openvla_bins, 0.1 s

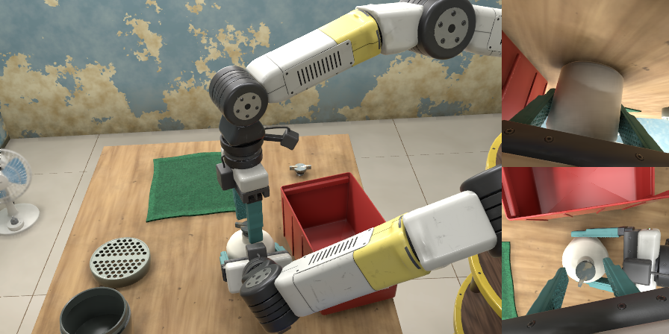R -3 102 1000, 6 81 59, 34 53 -77, 58. L -1 167 1060, -12 -9 99, -98 15 -11, 89. Camera 797, -6 -81 -58

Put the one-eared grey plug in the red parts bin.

128 128 128 127 128 128 50 128 128 128 128 128 128 192
